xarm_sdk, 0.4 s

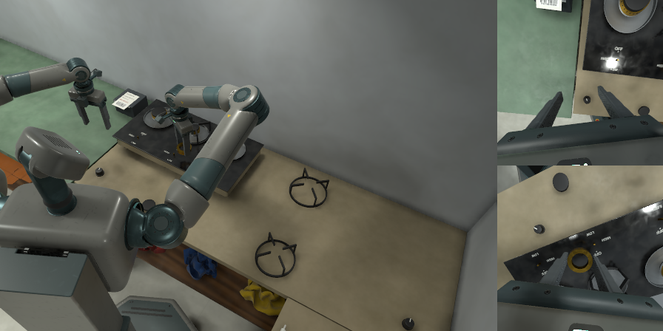R 603 -167 1012, 0 0 -100, 82 57 0, 60. L 660 199 1053, 0 0 -100, -18 -98 0, 87. Base. Camera -449 -463 2116, 66 2 -75, 7 -100 4
right.set_servo_cartesian([603.4, -167.0, 1011.8, -179.9, -0.2, 125.0])
right.set_gripper_position(396)
left.set_servo_cartesian([659.9, 199.5, 1053.3, 179.9, -0.1, -10.1])
left.set_gripper_position(580)
base.move(0.0, 0.0, 0.0)

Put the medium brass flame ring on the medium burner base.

right.set_servo_cartesian([644.4, -277.2, 1013.7, -179.8, 0.1, 125.0])
right.set_gripper_position(333)
left.set_servo_cartesian([660.2, 199.1, 1053.7, 180.0, -0.1, -10.1])
base.move(-0.1, 0.1, 0.0)
